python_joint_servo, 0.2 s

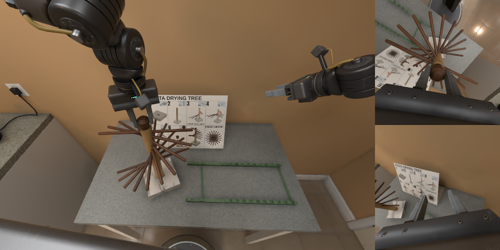R joints 92 55 -76 113 -57 -8 -73, 610 -232 427, 59 49 -64, 64 -77 0, 51. L joints 135 26 -117 127 -62 29 -147, 418 183 415, 0 0 -100, -42 91 0, 34. Torso joints 910. Base. Head 8 48. Camera 128 11 744, 66 9 -74, 14 -99 0
right.servo_j([1.611, 0.966, -1.327, 1.978, -0.988, -0.146, -1.272])
right.gripper.move(0.051)
left.servo_j([2.348, 0.458, -2.041, 2.208, -1.083, 0.499, -2.566])
left.gripper.move(0.034)
torso.move(0.910)
base.move(0.000, 0.000, 0.000)
head.move(0.138, 0.840)

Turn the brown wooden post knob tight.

left.servo_j([2.348, 0.456, -2.039, 2.209, -1.084, 0.499, -2.575])
left.gripper.move(0.025)
